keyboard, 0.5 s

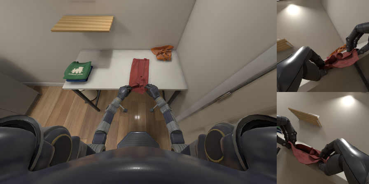R 67 676 420, -51 55 66, -18 -82 54, 12, tips 15 35 123, 21 62 125, 4 63 125, -13 58 122, -27 60 110. L -64 679 418, 51 55 67, -18 82 -54, 0, tips 14 -38 125, 20 -52 126, 5 -52 126, -13 -48 122, -28 -49 109. Base. Head 0 60. Camera 695, 0 87 50, 100 0 0

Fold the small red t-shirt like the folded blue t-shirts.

R> z6 thumb 0 -3 1 index 0 2 0 ring 0 4 0 little 0 2 0
